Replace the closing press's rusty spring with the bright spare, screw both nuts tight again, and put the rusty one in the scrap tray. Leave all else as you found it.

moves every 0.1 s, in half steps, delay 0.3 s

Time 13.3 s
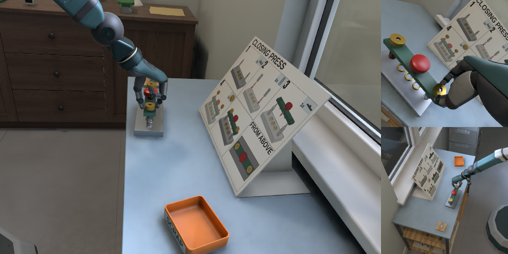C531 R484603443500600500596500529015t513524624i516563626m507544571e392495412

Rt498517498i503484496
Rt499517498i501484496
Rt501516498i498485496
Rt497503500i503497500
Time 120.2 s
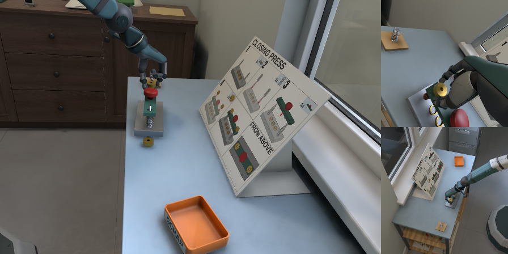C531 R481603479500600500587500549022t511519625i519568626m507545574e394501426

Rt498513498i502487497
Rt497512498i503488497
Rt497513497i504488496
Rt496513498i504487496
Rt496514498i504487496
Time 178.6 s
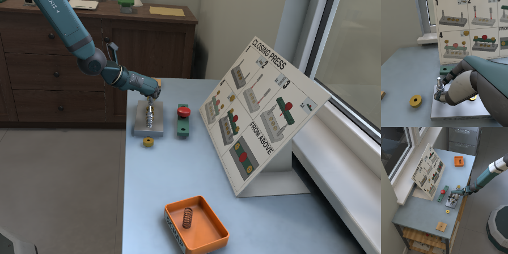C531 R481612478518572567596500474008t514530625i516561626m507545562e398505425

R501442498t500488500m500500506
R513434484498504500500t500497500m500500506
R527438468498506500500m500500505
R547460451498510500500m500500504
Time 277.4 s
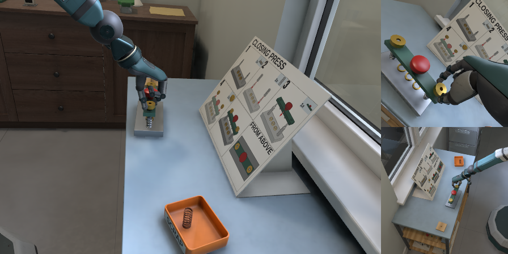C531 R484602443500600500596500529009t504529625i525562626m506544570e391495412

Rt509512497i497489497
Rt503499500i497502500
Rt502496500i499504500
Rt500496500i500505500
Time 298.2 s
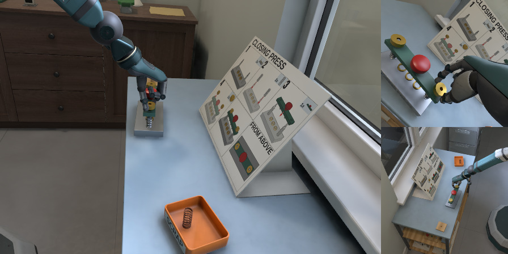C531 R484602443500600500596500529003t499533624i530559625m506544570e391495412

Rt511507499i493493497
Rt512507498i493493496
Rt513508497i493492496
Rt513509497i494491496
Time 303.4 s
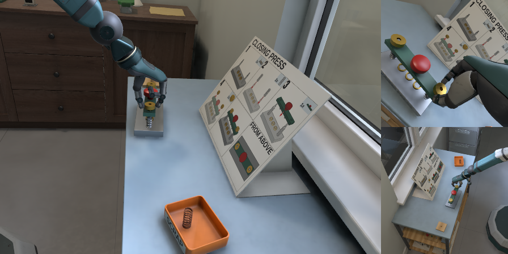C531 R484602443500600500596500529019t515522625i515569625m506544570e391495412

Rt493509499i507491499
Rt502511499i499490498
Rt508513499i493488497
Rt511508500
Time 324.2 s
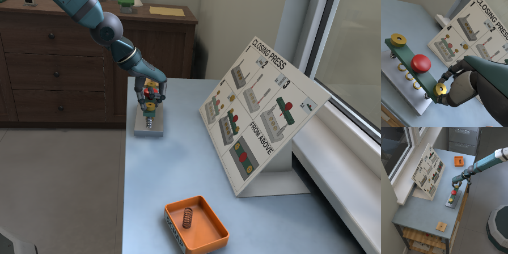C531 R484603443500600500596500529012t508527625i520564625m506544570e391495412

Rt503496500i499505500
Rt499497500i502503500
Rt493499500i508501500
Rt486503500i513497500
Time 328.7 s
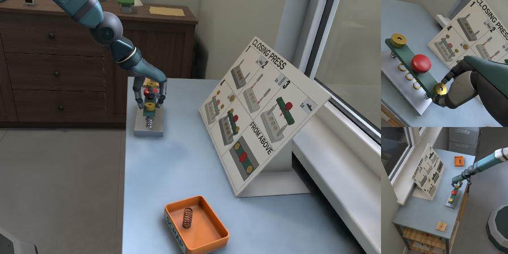C531 R484603443500600500596500529019t514523625i516569625m506544570e391495412

Rt500511500i500490499
Rt508512499i494488497
Rt510512498i493488496
Rt510507499i494491497
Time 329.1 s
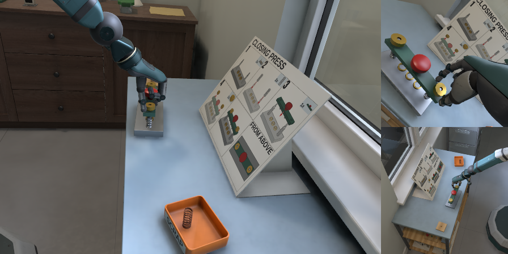C531 R484603443500600500596500529011t497528625i532563626m506544570e391495412

R500500500t511506499i495492497
Rt511506499i494492497
Rt512507499i493492497
Rt513507498i492493496
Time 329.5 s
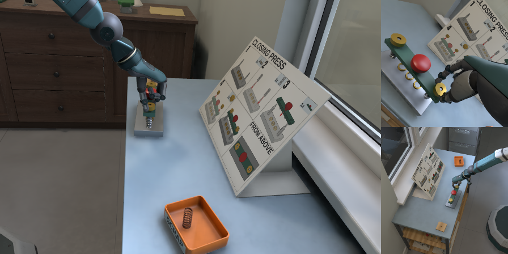C531 R484603443500600500596500529004t500533625i529559625m506544570e391495412

Rt514508498i492492496
Rt515509497i494491496
Rt515510498i495490497
hold
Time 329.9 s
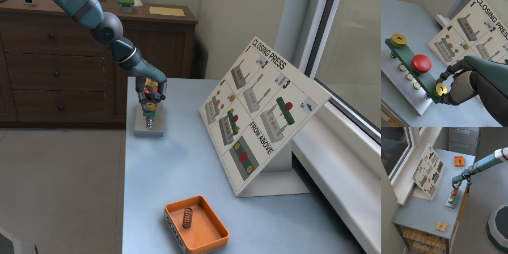C531 R484603443500600500596500529008t502530624i524562626m506544570e391495412

Rt509507499i498493498
Rt509499500i499500499
Rt509494501i499505500
Ri499505500
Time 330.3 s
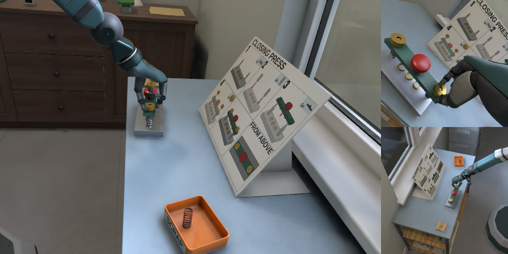C531 R484603443500600500596500529011t506528624i517564625m506544570e392495412

hold
Rt501498500
hold
Rt500501500
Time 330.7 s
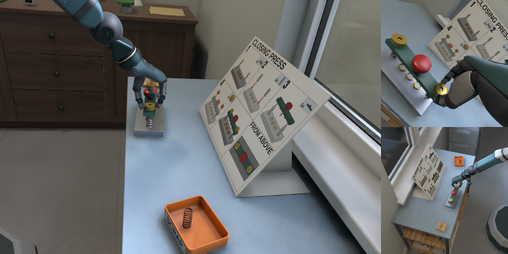C531 R484603443500600500596500529018t514523625i515568625m506544570e391495412

Rt500501500i500501500m500500502
hold
Rm500500502
Rt500498500i500502500m500500502
R500502500i500502500
Rm500500502
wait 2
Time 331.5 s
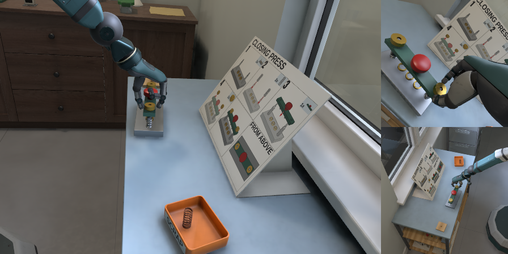C531 R484603443500600500596500529020t515522625i515571625m506544572e391495412

hold
hold
R500502500
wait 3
R500502500
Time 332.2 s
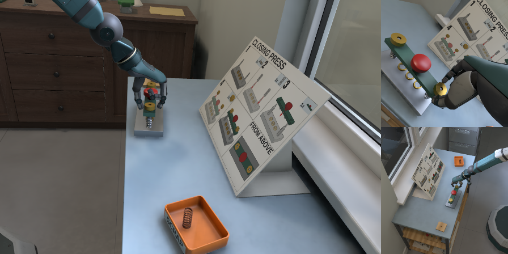C531 R484603443500600500596500529022t515521625i515573625m506544574e392495412

hold
hold
hold
R500502500
hold
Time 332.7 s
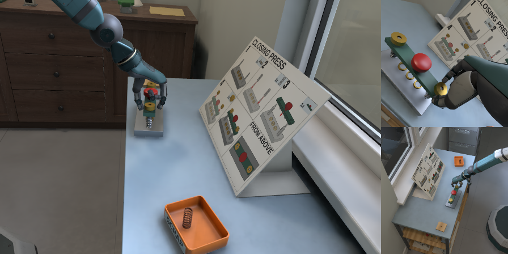C531 R484604443500600500596500529022t515521625i515573625m506544574e392495412

R500502500
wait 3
R500498500
R500496500
R500494500
R500494500
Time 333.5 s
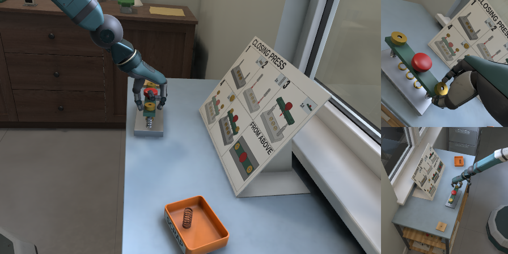C531 R484604443500600500596500529022t515521625i515573625m506544574e392495412

R500496500
hold
hold
Rt500506500i500495500
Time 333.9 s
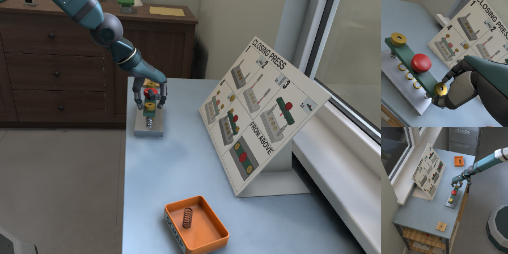C531 R484603443500600500596500529022t515521625i515573625m506544574e392495412

hold
Rt500506500i500495500
Rt500501500i500495500
Ri500495500
Ri500495500
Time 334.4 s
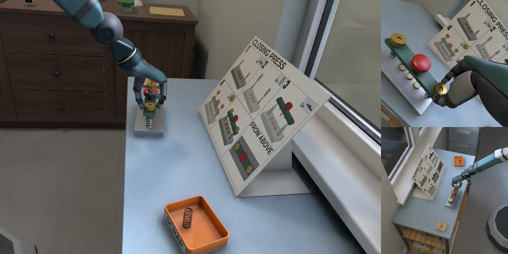C531 R484603443500600500596500529017t515525625i515569625m506544574e392495412

Rt500505499i500497499
Rt500510498i501493498m500500498
Rt501514496i502489496m500500497
Rt501514497i502489497
Rm500500497
Ri501489497m500500497
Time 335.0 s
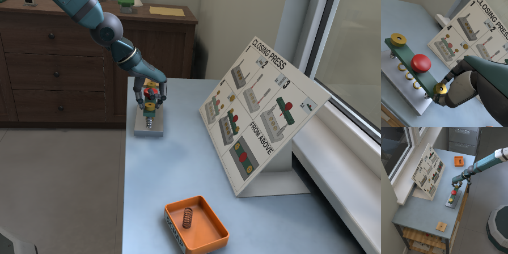C531 R484603443500600500596500529014t515526625i515566625m507544573e392495412

Rm500500497
hold
Rm500500497
hold
hold
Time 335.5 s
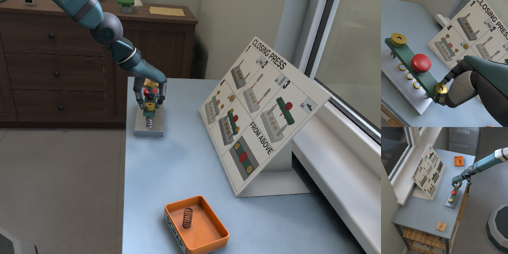C531 R484603443500600500596500529013t515526625i515565625m507544568e392495412

Rm500500497
hold
hold
R500498500t501507499i501494499
R500496500t500501500i500499500m500500502
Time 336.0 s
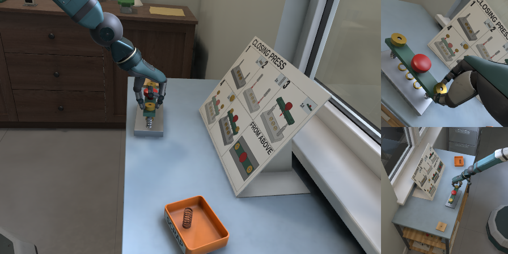C531 R484603443500600500596500529013t515526625i515565625m507544565e392495412

Rt500498500i500502500
R500494500t500496500i500504500
R500484498t500490500i500510500m500500502
R500472498t500481499i500518500m500501504
R497458497504504499500t500485499m500500506
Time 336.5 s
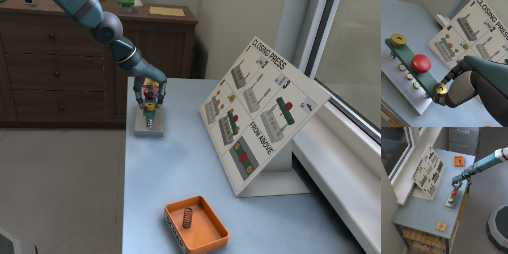C531 R484603443500600500596500529015t515525625i515567625m507544565e391495412

R494450493508510498500t500492500m499500506
R491454488514518499500m499499505
R488462484518524498500
R487472483520528497500
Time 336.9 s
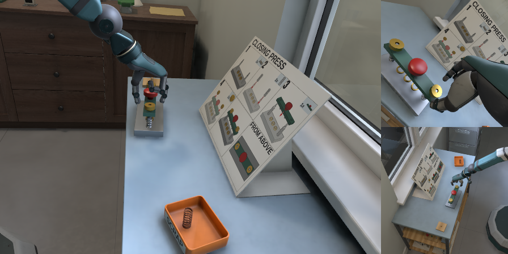C531 R484597443500600501596499527039t515510624i515583626m507545569e388493411

R485478481522528497500
R485484481522528499500
R485486481522528497500
R485488481522526497500
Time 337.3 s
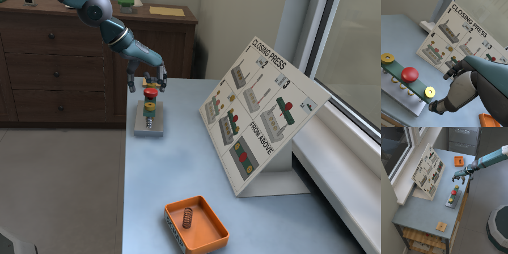C531 R481589441503599513599495512041t515508625i515586625m506544574e381489408

R485490481522526497500
R485490481524526496500
R483490482524526496500
R483490482524526496500
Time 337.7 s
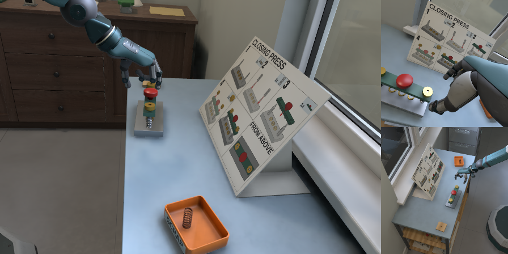C531 R478586438510596528599493491041t515508625i515586625m506543574e376486405

R485490483524524496500
R485490483524524496500
R485490483526524496500
R486490485522520497500
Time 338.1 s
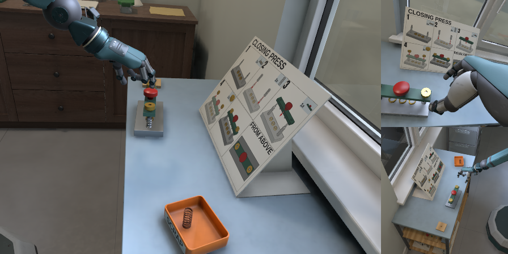C531 R475583434519589541596493471041t515508625i515586625m506543574e371484403

R488492486518516498500
R491496490514512499500
R494498493510508500500
hold
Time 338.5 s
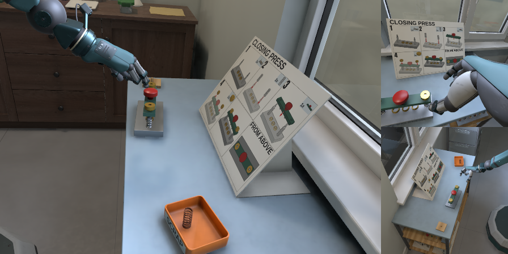C531 R473581431529580552589497455041t515508625i515586625m506543574e366483402

hold
R500500498500500500500
hold
hold
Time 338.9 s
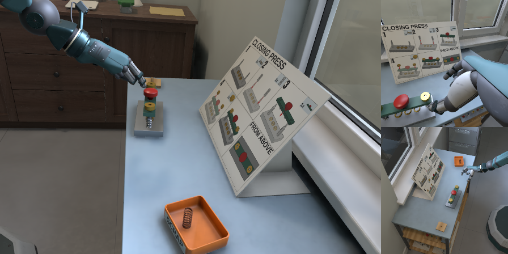C531 R471580430533576556586500449041t515508625i515586625m506543574e365482401

hold
hold
hold
hold
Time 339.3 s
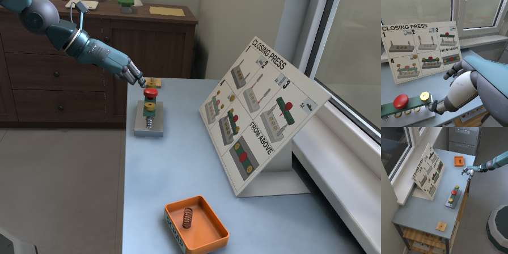C531 R471580430533576556586500449041t515508625i515586625m506543574e364482401

hold
hold
hold
hold
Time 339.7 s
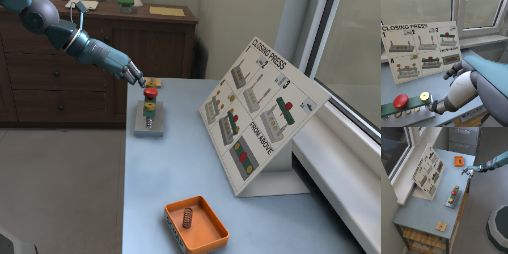C531 R471580430533576556586500449041t515508625i515586625m506543574e364482401

done
